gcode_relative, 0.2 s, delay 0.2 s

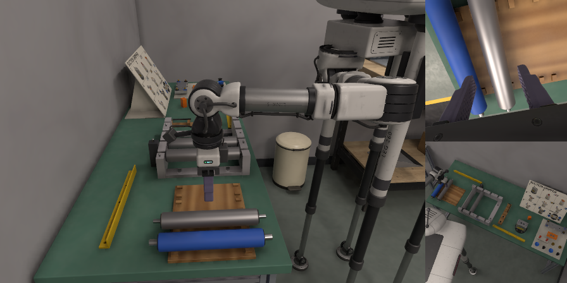R 717 228 128, 0 0 -100, -21 -98 0, 57. Base. Camera 846 779 553, -22 -86 -47, -97 25 -1

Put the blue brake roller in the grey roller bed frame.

G91 G1 X3.4 Y17.2 Z0.3
